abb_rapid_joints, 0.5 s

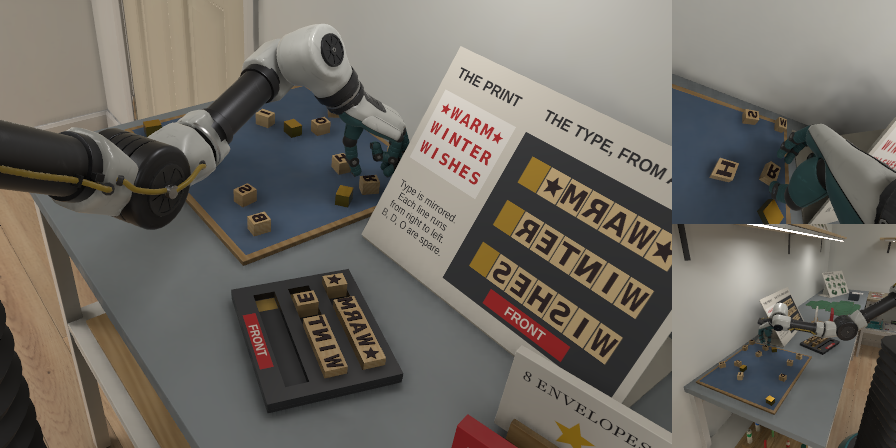R joints 51 4 53 -25 -76 50, 663 -349 55, 0 0 -100, 62 -78 0, 33, tips 15 23 125, 23 71 126, 6 71 125, -10 40 66, -21 39 59. Torso joints 312. Base. Camera -206 -663 635, 73 31 -60, 43 -90 6
MoveAbsJ [50.7,4.1,52.9,-25.3,-75.8,50.0], vmax, fine, tool0;
g_MoveTo 33.2;
Set_thumb [15.0,22.8,124.5];
Set_index [23.5,71.2,125.8];
Set_middle [6.3,70.8,125.1];
Set_ring [-9.7,40.0,66.0];
Set_little [-21.0,39.0,59.4];
Set_torso [312.5];
Set_base [0.0,0.0,0.0];

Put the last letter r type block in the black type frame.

MoveAbsJ [50.2,3.9,49.8,-25.9,-72.4,51.8], vmax, fine, tool0;
g_MoveTo 34.3;
Set_thumb [15.1,22.2,124.5];
Set_index [23.5,71.7,125.8];
Set_middle [6.2,71.3,125.1];
Set_ring [-9.8,39.9,65.5];
Set_little [-21.6,39.1,59.0];
Set_base [0.1,0.0,0.0];
